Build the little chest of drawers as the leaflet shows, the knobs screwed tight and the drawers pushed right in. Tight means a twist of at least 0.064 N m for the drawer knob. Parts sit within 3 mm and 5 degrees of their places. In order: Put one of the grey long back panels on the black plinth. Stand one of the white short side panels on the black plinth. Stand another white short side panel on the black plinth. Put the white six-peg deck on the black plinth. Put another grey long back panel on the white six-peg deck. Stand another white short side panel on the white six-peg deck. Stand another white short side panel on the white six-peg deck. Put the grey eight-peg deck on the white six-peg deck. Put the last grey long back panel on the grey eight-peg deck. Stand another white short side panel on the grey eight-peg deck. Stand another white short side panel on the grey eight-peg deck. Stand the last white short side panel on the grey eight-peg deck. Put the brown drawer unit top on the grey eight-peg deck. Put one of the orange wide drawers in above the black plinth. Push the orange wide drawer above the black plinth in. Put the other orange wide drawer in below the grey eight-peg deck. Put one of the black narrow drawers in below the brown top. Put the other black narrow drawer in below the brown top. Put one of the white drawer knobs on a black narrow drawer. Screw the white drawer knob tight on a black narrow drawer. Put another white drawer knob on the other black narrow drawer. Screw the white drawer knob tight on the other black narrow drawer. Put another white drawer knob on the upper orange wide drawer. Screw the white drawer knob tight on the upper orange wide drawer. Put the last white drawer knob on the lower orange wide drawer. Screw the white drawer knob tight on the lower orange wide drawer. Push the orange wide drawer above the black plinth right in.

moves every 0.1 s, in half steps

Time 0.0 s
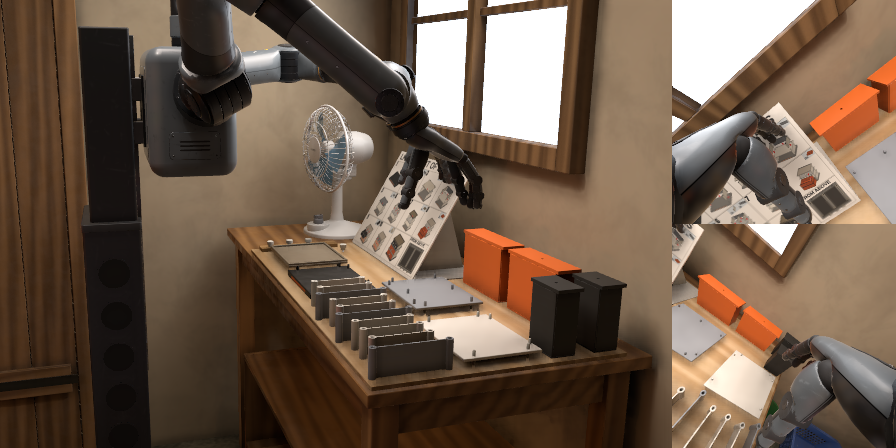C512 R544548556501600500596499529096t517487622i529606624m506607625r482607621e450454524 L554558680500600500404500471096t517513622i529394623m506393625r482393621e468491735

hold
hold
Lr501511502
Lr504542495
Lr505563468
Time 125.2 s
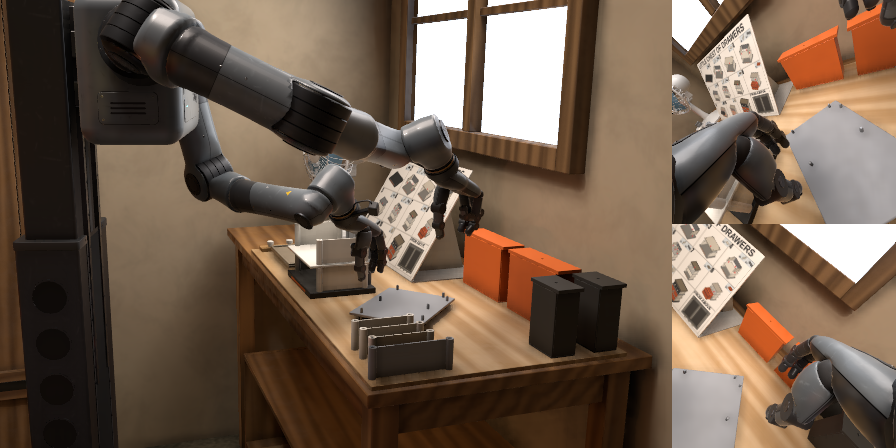C512 R560568603498600507584498555050t517513624i527580625m506580624r487540567e492510509 L518598623505600500449502414050t517487624i527420624m506419625r487460567e430553654

R502394509500530502500e516460501 L560444546500536500500
R500396508500530502500 L558442543500536500500
R500404508498532502500 L560442544500536500500
R500422510498534502500 L560444544500536500500
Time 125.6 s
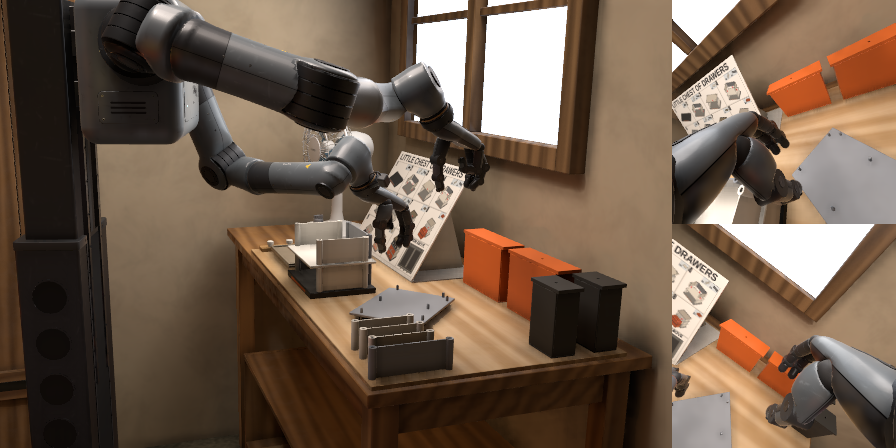C512 R560546604499600508594498533050t517513624i527580625m506580624r487540567e495502511 L531586633504600498427501431050t517487624i527420624m506419625r487460567e436548665

R499446512500536502500 L560444546498536500500
R499468512500536500500 L560444546498536500500
R499482512498536500500 L562442546500536500500e535460547
R500490510500536502500e508494539 L562444544500536500500
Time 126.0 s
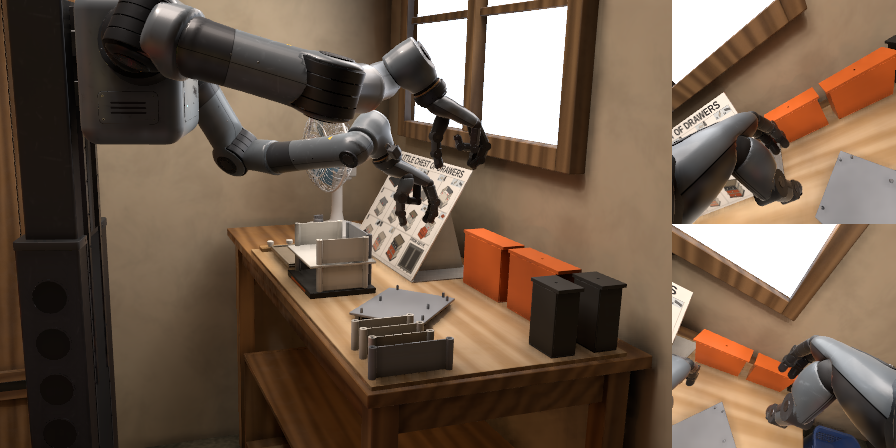C512 R560537607501600508600498506050t517513624i527580625m506580624r487540567e497500518 L545574643502600496411500454050t517487624i527420624m506419625r487460567e443541674

R500500510500536502500e506494538 L560444544500536500500
R502504511498536500500 L560444544498536500500
R500506510498536500500 L562442544498536500500
R500508510500536500500 L560444544500536500500
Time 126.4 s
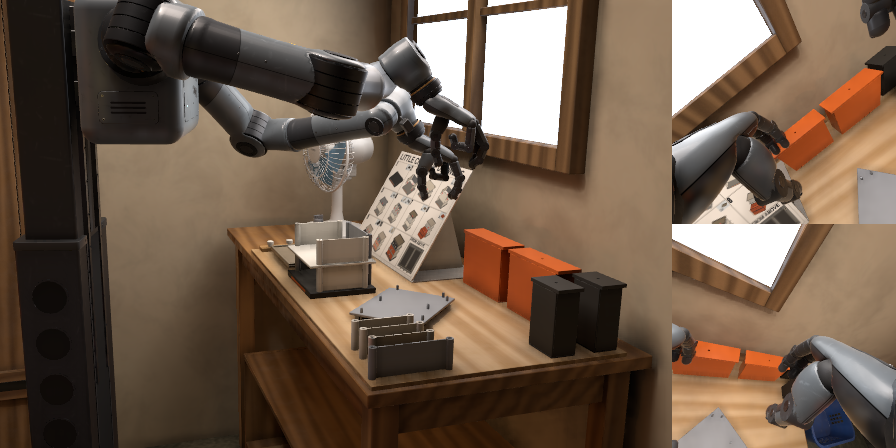C512 R560537609502600507598499479050t517513624i527580625m506580624r487540567e498500526 L558562652500600495402499480050t517487624i527420624m506419625r487460567e452531681

R500510510500536500500 L560444544500536498500
R500512508500532500500 L560444544500536498500
R499510506498524500500 L562442544500536500500
R499506504498514500500 L557446541498534500500
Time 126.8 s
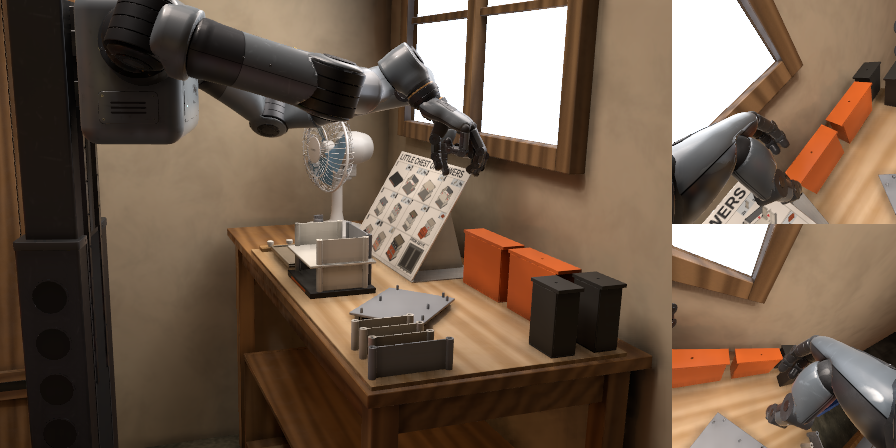C512 R560539611504600506590499457050t517513624i527580625m506580624r487540567e498501535 L572550662498600495400498508050t517487624i527420624m506419625r487460567e463519683

R500502502500506500500 L546456533498528500500
L532470523500520498500
L514484509
L503494503
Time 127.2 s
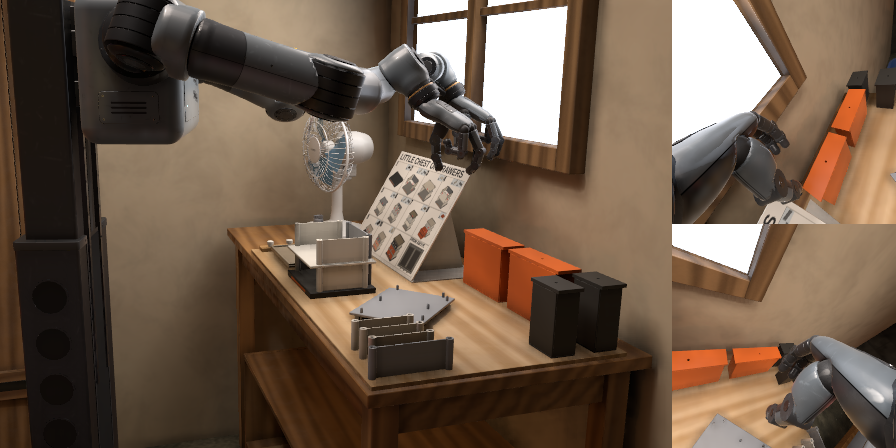C512 R560540611504600506589499454050t517513624i527580625m506580624r487540567e497501536 L579543667498600494403499523050t517487624i527420624m506419625r487460567e470511681

L500498502500500500500
hold
hold
hold
hold
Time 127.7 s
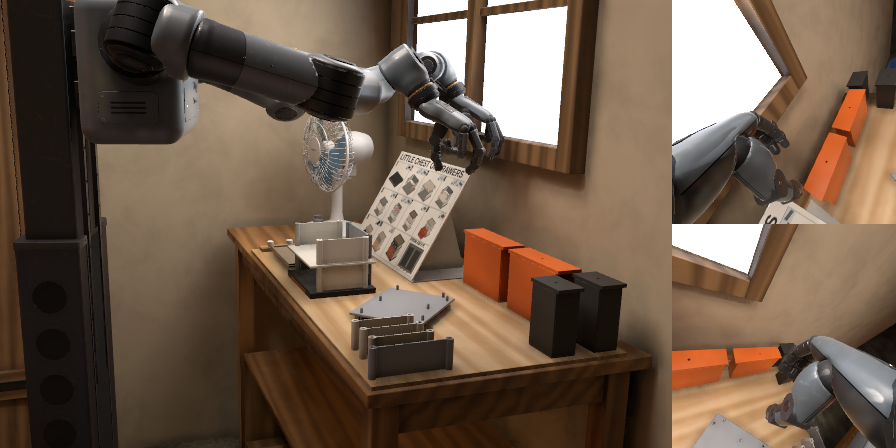C512 R560540611504600506589499454050t517513624i527580625m506580624r487540567e497501536 L579543667498600494403499523050t517487624i527420624m506419625r487460567e470511681

L498500500
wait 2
L500500500
hold
L500500500
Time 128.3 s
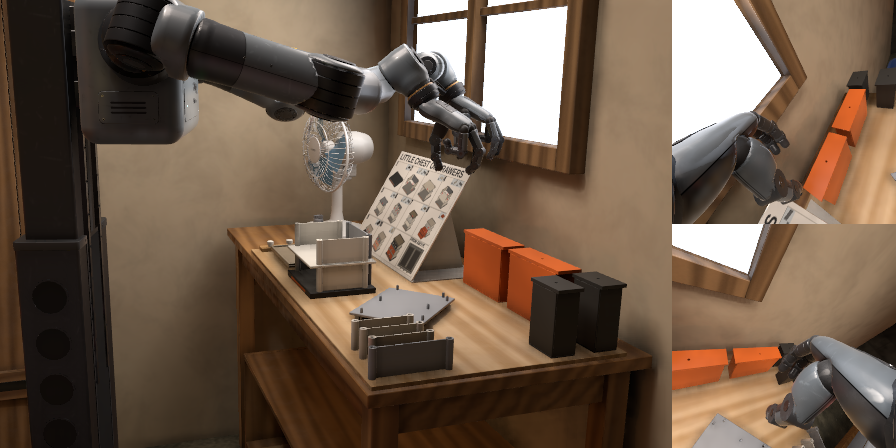C512 R560540611504600506589499454050t517513624i527580625m506580624r487540567e497501536 L579543667498600494403499523050t517487624i527420624m506419625r487460567e470511681

B496500498
B485500492
L496498499 B470500484
B457501476
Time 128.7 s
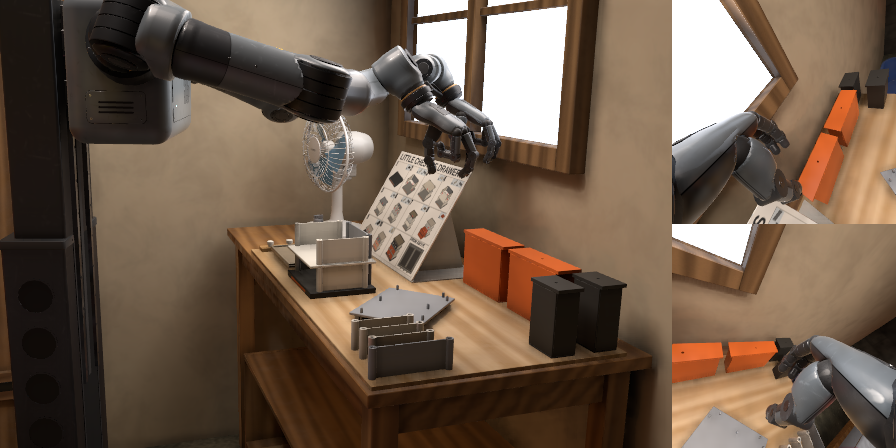C512 R556541607504600506588500452050t517513624i527580625m506580624r487540567e490501534 L576544663497600494403498525050t517487624i527420624m506419625r487460567e466511679

R483490494 L483488494 B448501470
L483488494 B444502468
B445502469
B451501474
